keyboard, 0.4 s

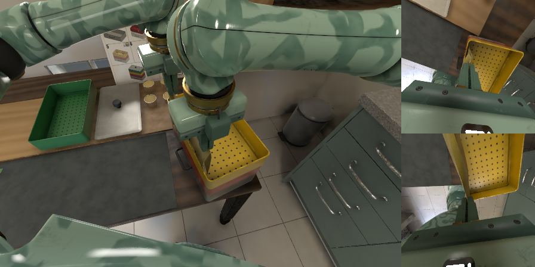R 11 306 190, 0 100 -1, 91 0 41, 2. L -75 323 370, 0 100 0, 91 0 42, 2. Base. Head 12 55. Camera 1353, 0 82 57, 100 0 0

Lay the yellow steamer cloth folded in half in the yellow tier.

R> d8 f6 w4 x2 L> d8 f5 w4 x2
